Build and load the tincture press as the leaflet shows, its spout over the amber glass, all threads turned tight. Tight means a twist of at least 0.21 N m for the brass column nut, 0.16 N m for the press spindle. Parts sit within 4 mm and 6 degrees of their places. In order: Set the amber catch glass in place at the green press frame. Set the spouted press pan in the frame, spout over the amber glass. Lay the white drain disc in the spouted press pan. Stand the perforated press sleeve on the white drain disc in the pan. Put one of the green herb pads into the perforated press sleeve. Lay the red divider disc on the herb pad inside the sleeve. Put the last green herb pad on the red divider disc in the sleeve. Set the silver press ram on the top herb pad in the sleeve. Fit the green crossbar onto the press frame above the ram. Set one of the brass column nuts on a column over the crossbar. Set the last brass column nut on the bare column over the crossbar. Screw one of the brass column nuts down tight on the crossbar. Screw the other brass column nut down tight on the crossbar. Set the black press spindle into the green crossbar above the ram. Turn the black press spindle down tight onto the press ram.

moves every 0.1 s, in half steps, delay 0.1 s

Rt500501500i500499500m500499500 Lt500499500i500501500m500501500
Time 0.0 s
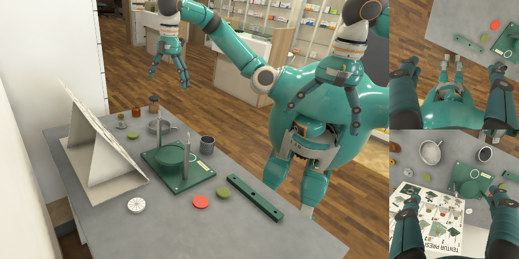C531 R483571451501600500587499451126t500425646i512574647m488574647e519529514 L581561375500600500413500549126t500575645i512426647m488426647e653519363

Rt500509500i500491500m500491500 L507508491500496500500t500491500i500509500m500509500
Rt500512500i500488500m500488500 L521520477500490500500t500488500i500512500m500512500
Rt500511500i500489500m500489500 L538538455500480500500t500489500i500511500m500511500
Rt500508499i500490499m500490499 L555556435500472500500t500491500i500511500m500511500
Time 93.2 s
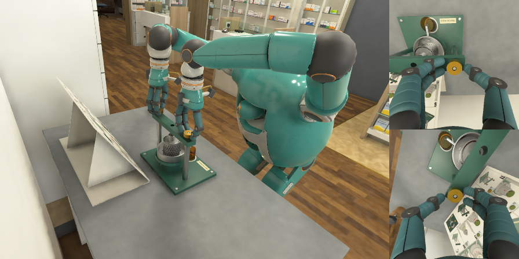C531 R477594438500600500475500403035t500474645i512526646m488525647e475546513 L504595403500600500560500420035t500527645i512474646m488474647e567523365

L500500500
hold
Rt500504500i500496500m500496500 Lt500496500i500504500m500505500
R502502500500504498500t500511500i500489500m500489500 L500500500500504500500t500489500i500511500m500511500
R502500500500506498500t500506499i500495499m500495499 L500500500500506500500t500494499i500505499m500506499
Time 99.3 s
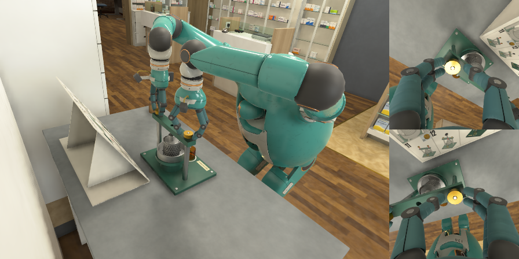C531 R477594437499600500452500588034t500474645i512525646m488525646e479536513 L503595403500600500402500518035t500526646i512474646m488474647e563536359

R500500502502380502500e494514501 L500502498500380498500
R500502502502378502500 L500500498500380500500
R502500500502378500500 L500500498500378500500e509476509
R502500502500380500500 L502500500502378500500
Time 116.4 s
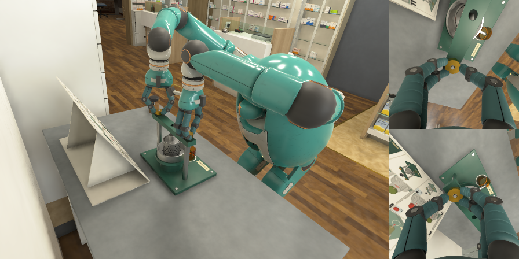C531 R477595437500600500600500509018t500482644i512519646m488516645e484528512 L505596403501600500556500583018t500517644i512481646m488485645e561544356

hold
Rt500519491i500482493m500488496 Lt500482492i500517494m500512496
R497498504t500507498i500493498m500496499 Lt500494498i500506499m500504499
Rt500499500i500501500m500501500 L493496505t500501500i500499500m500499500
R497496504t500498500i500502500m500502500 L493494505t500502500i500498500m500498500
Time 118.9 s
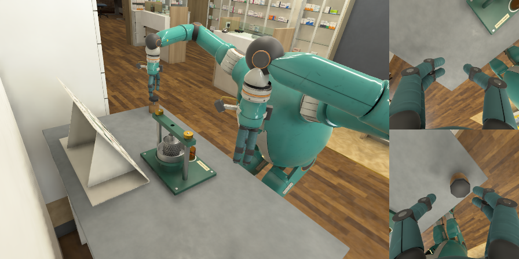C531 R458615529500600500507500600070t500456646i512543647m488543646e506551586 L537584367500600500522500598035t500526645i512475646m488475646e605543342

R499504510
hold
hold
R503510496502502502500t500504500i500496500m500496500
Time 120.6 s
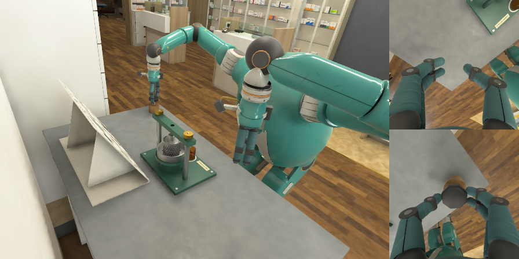C531 R458625531500600500504500600045t500468646i512530647m488531647e507552586 L537584367500600500522500598035t500526645i512475646m488475646e605543342

R500454498500498500500t500526490i500481494m500481494
R501424492500490500500t500526491i500479494m500480494
R505400480500476500500
R515398452502454500500
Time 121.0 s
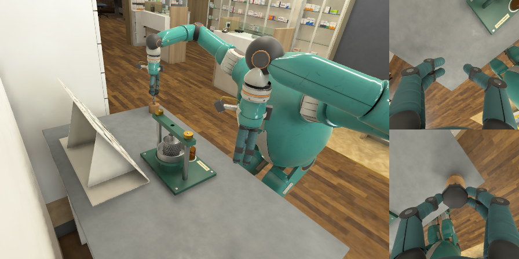C531 R458613530499600500499500600042t500471645i512529647m488530646e508551587 L537584367500600500522500598035t500526645i512475646m488475646e605543342

R523410420502434500500
R527422401502420500500e451468447
R528432395500414500500e450460437
R531440391500412500500e453454429
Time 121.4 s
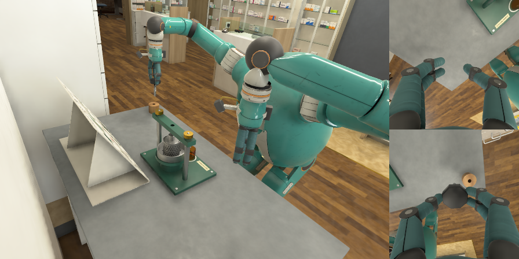C531 R463594513499600500451499587042t500471645i512529647m488530646e501547580 L537584367501600500522500598035t500526645i512475646m488475646e605543342

R530448393502412498500e454454421
R529452393502410500500e459458418
R529458393500408500500e465460415
R530460393500408500500
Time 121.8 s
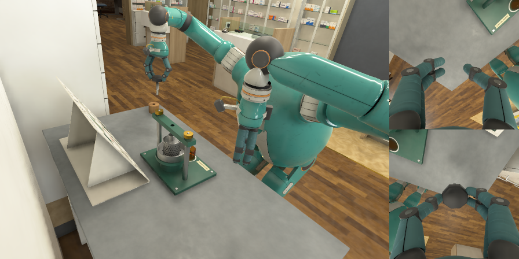C531 R469583490499600501408499538042t500471645i512529647m488530646e491537563 L537584367500600500522500598035t500526645i512475646m488475646e605543342

R530460395500410500500
R530466395500410500500
R529468391500408500500e481480399
R529470387500408500500e488480391
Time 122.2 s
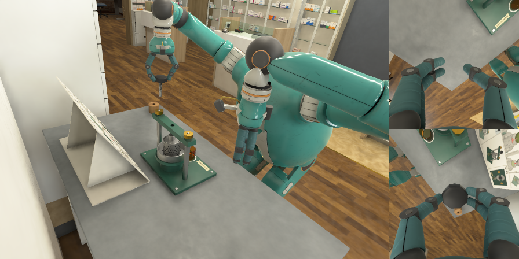C531 R476575467499600501404499472042t500471645i512529647m488530646e484530543 L537584367500600500522500598035t500526645i512475646m488475646e605544342

R532472385500410500500e495486388 L500500500
R534478383500410500500e502494383
R534484381500412500500e508500380
R532494381500420500500e516506381
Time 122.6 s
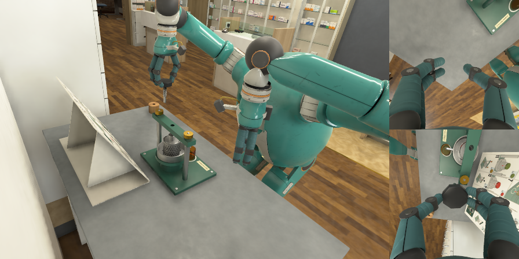C531 R482570442500600501443500418042t500471645i512529647m488530646e483527518 L537584367501600500522500598035t500526645i512475646m488475646e605544342

R529510389500430500500e521512392
R523528420500446500500
R512536455498462502500
R504526482498480502500
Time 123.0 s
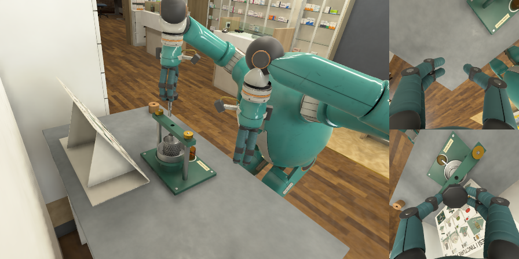C531 R488573422500600501486501401042t500471645i512529647m488530646e487530495 L537584366500600500522500598035t500526645i512475646m488475646e605543342

hold
hold
hold
R508508501
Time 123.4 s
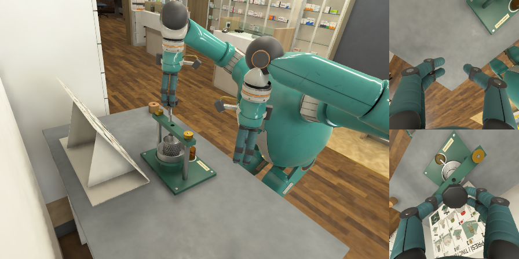C531 R489575420499600500491500400042t500471645i512529647m488530646e486532494 L537584367500600500522500598035t500526645i512475646m488475646e605543342

R516516502
R512514502
R504510501
R500510500
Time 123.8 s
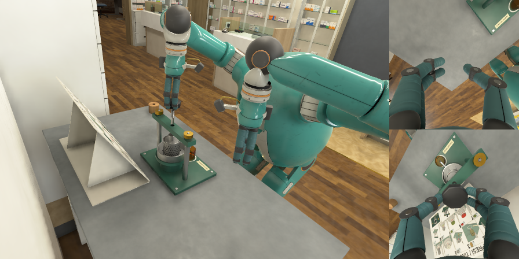C531 R491578421499600500491500400042t500471645i512529647m488530646e486532494 L537584367500600500522500598035t500526645i512475646m488475646e605543342

R500512500
hold
hold
hold
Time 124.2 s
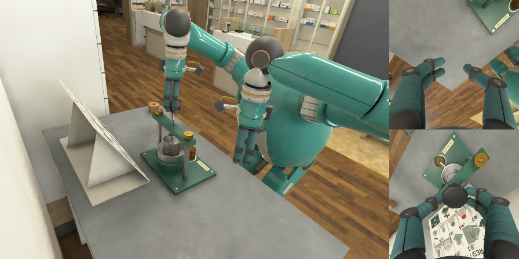C531 R491580421499600500491500400042t500471645i512529647m488530646e485533494 L537584367500600500522500598035t500526645i512475646m488475646e605543342

R500518500
R502534498
R500530500
R500514500500508500500
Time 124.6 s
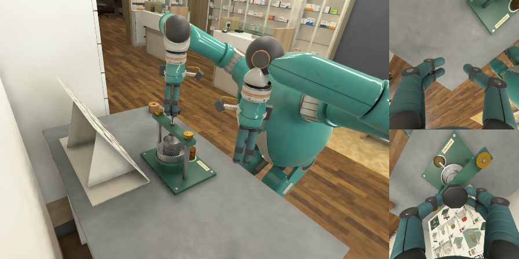C531 R491584420499600500491500400042t500471645i512529647m488530646e484535494 L537584367500600500522500598035t500526645i512475646m488475646e605543342

R500506500500550498500
R500502498500594498500e510482501
R500502498500614498500
R500502500500620500500
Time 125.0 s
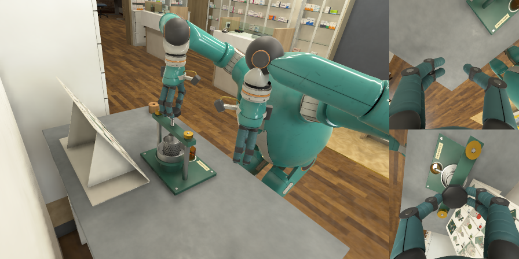C531 R491585420500600501448501415042t500471645i512529646m488530646e485534495 L537584367500600500522500598035t500526645i512475646m488475646e605543342

R500502500500620500500e512476504
R500502500500620498500
R500502500500620498500
R500502500500620498500e514478502
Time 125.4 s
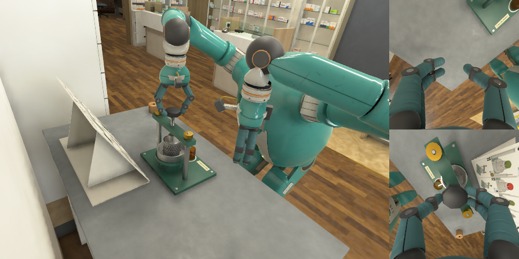C531 R491585420500600500401500486042t500471645i512529646m488530646e487529495 L537584367500600500522500598035t500526645i512475646m488475646e605543342

R500502502500620498500
R502502502498620498500e518472504
R502502502500620498500
R502502502500620498500
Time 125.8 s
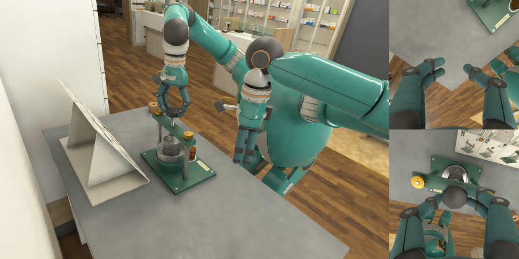C531 R491586420500600499426501568042t500471645i512529646m488530646e490524495 L537584366500600500522500598035t500526645i512475646m488475646e605543342

R502502502500620498500e520474501
R504502503498620498500
R504502503498618498500
R504502501498618498500e527472498
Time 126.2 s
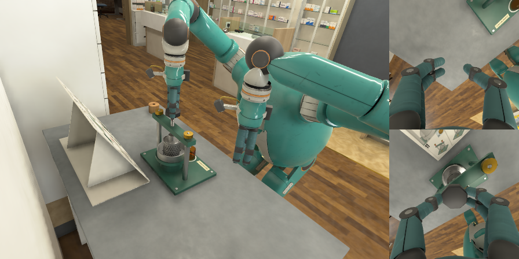C531 R490586420500600499505501600042t500470645i512529646m488529646e495519495 L537584367500600500522500598035t500526645i512475646m488475646e605543342

R504502501500620498500
R504502501500620498500
R504502501498618498500
R504502501498614498500e512490500
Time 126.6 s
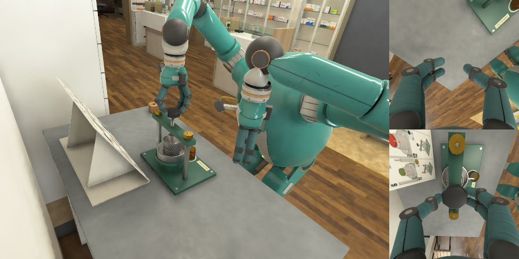C531 R490586420500600499580500559042t500470645i512529646m488529646e500514494 L537584367500600500522500598035t500526645i512475646m488475646e605543342

R504502499500614498500e502500500
R504502499500614498500e500502500
R504502499500614500500e500500500
R504502499500614500500e498502500
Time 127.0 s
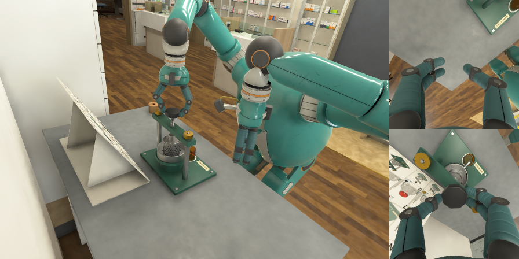C531 R490586421499600499598500480042t500470645i512529646m488529646e502512494 L537584367500600500522500598035t500526645i512475646m488475646e605544342

R504502499500614498500
R504502499498618498500
R504502499500620498500
R502502498500618498500
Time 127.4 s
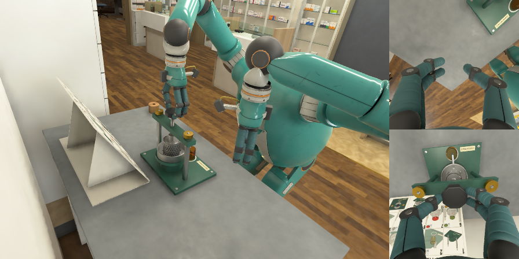C531 R491586421499600500549500413042t500470645i512529646m488529646e504511493 L537584367500600500522500598035t500526645i512475646m488475646e605544342

R502502498500584500500
R502502498498538500500
hold
hold
